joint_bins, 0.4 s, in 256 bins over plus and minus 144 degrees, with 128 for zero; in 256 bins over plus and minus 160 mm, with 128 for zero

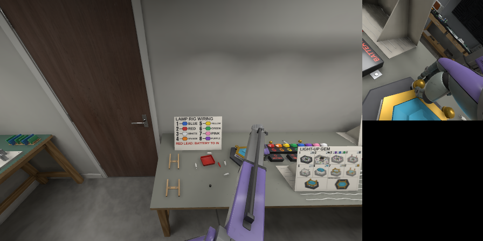R joints 45 85 308 -28 -110 130, 497 -573 938, 0 0 -100, -100 -2 0, 17, tips 17 31 122, 24 64 123, 6 63 123, -8 29 64, -17 31 56. Torso joints 706. Base. Camera 43 150 1703, 80 -17 -57, -21 -98 0

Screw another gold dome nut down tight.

128 128 129 128 128 128 50 125 117 131 129 133 130 128 133 130 127 128 129 128 128 128 128 128 128 128
